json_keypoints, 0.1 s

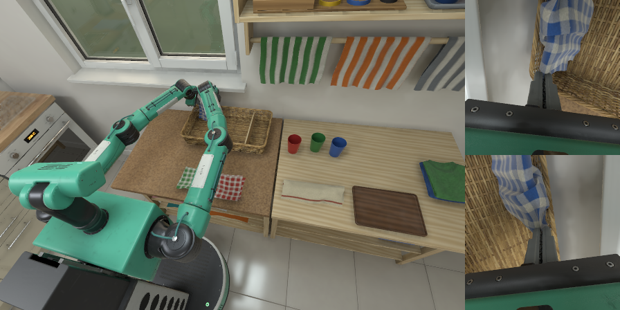R 906 -86 177, 48 1 -88, 88 -1 48, 2. L 905 40 177, 49 1 -87, -87 1 -48, 2. Base. Camera -34 -526 1038, 55 23 -80, 25 -96 -11
{"right": {"points": [847.9, -87.0, 281.9, 896.4, -85.7, 171.6, 915.4, -86.0, 182.2]}, "left": {"points": [846.7, 39.2, 282.0, 895.3, 40.0, 171.8, 914.5, 39.8, 182.4]}, "base": [0.0, 0.0, 0.000]}

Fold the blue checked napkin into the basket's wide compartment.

{"right": {"points": [845.7, -86.2, 279.6, 894.0, -84.9, 169.1, 913.9, -85.1, 180.2]}, "left": {"points": [845.5, 39.3, 280.5, 892.6, 40.1, 169.5, 912.8, 39.9, 180.4]}, "base": [0.0, -0.1, 0.000]}
